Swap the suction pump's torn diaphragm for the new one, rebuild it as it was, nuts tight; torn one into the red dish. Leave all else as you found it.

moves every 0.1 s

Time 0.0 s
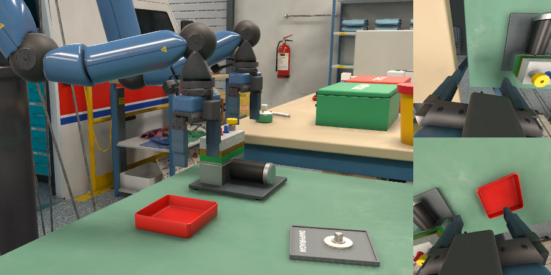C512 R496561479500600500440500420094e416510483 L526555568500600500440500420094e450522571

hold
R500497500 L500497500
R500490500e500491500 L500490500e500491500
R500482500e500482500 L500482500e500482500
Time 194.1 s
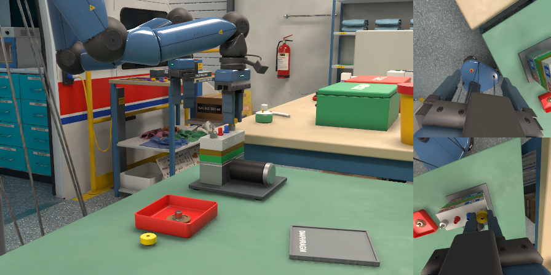C512 R516552541500600500564500577025e447501503 L483547583503600500538499408094e405513588

R500499501500551500500
R500499501500552500500
R500499501500552500500
R500499502500552500500
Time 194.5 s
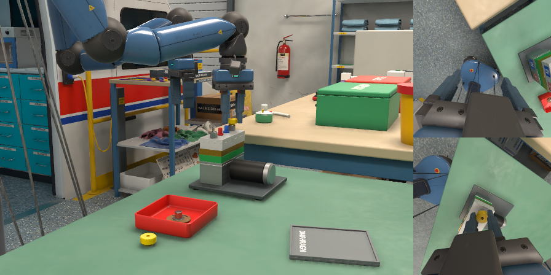C512 R516552541500600500600500509025e447501503 L483547583503600500538499408094e405513588

R500499502500552500500
R501499502500552500500
R501499502500552500500
R501499502500552500500
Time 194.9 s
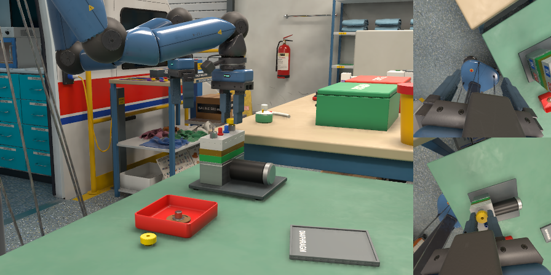C512 R516552541500600500577500436025e447501503 L482547583503600500538499408094e405513588

R501499502500552500500
R502499501500552500500
R502499501500552500500
R502499501500553499500
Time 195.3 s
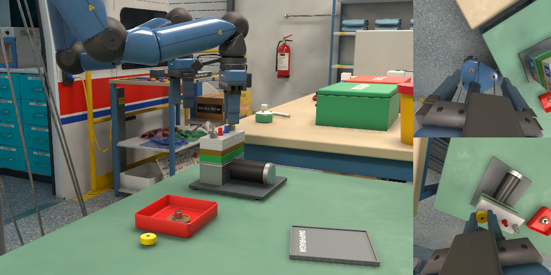C512 R516552542499600500509500400025e447501503 L482547583503600500538499408094e405513588

R502499501500553499500
R502499501500553499500
R502499501500553500500
R500500500500491500500
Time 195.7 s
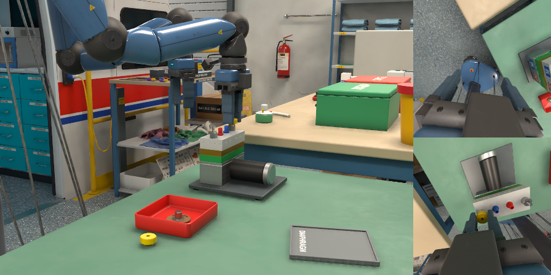C512 R516552542500600500446500416026e447501503 L483547583503600500538499408094e405513588

hold
hold
hold
hold
